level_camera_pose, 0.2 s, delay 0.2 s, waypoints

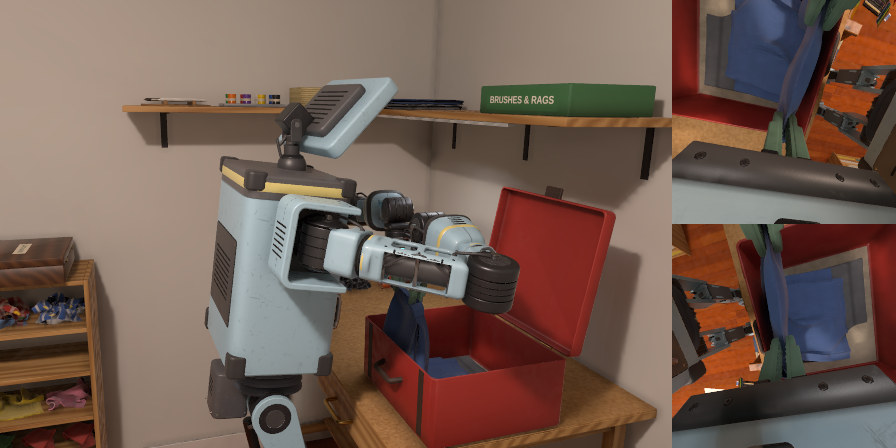R 208 487 1388, -8 97 23, 95 0 31, 7. L 178 489 1507, 4 99 -13, -95 0 -32, 6. Base. Camera 767, 0 21 98, 100 -2 0
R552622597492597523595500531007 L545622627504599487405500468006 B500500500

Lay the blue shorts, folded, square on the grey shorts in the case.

R555626598492597523595500532005 L548627628505599487405500468007
